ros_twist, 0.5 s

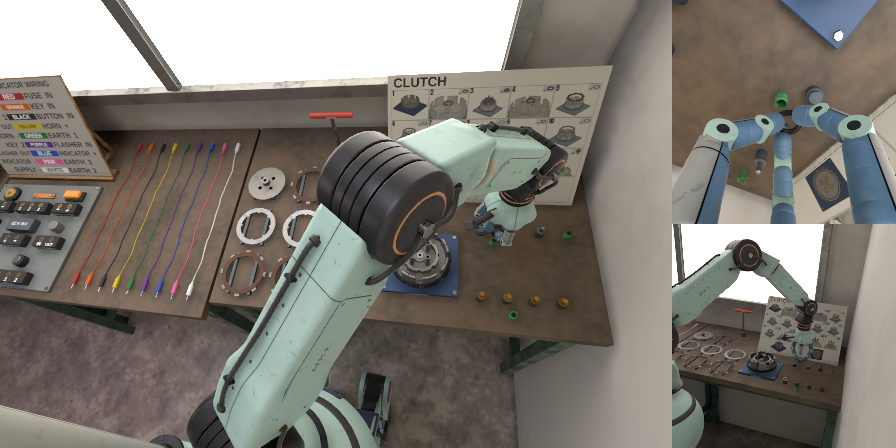R 412 -378 56, 0 0 -100, 100 9 0, 14, tips 0 -8 144, 16 8 145, -16 8 146. Base. Camera 21 -212 810, 45 23 -87, 15 -97 -18

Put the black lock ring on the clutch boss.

twist: {linear: {x: -0.081, y: 0.181, z: 0.086}, angular: {x: 0.00, y: 0.00, z: -0.11}}
gripper: {position: 0.000}
thumb: {thumb_x: 0.000, thumb_y: 0.000, thumb_z: 0.000}
index: {index_x: 0.000, index_y: 0.000, index_z: 0.000}
middle: {middle_x: 0.000, middle_y: 0.000, middle_z: 0.000}
cmd_vel: {linear: {x: 0.000, y: 0.000}, angular: {z: 0.000}}
